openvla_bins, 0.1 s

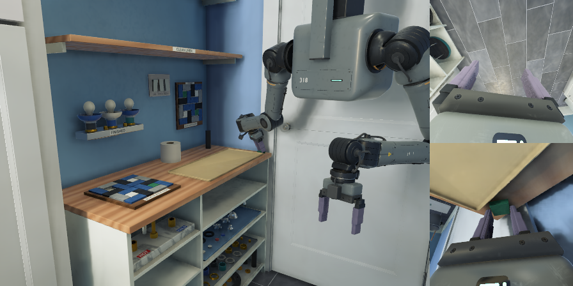R 288 37 1919, 41 85 33, -34 -19 92, 39. L 353 228 885, -4 99 12, 57 12 -81, 94. Base. Camera 465, 0 -98 -21

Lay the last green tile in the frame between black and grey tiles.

128 128 128 128 128 128 0 128 128 128 128 128 128 255 128 128 128
